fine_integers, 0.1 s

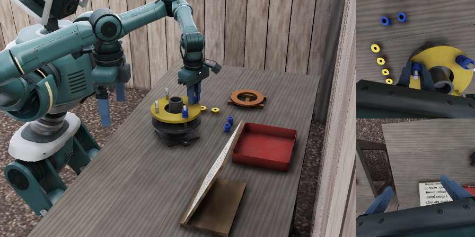R 376 -299 349, -1 -1 -100, -16 99 -1, 110. L 419 193 126, 0 0 -100, -38 -93 0, 20. Base. Camera 861 -1167 898, -30 81 -51, 94 33 -3
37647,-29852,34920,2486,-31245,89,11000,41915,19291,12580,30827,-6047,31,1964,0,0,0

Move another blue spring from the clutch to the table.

37647,-29854,34918,2484,-31246,87,11000,41914,19292,13480,30828,-6044,37,0,-3,3,0
